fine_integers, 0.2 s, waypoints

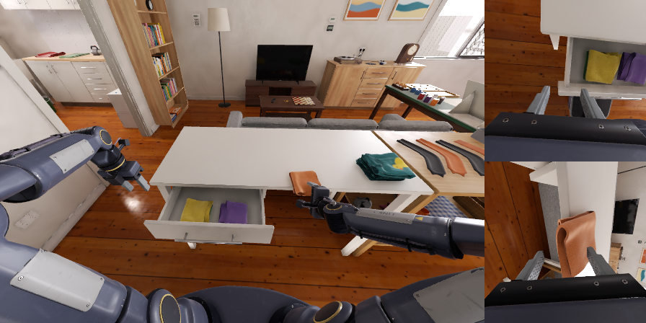R 500 -262 862, 82 1 -57, 57 0 82, 78. L 417 408 962, 10 -9 -99, 0 -100 9, 56. Base. Camera 56 5 1427, 75 4 -66, 5 -100 0
49962,-26170,86185,16418,16494,8617,7830,41668,40841,96174,30516,104,1561,5563,0,0,0

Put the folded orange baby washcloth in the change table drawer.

51457,-26284,86114,16419,16483,8605,7830,41655,40855,96170,30510,105,1555,5563,2,0,0
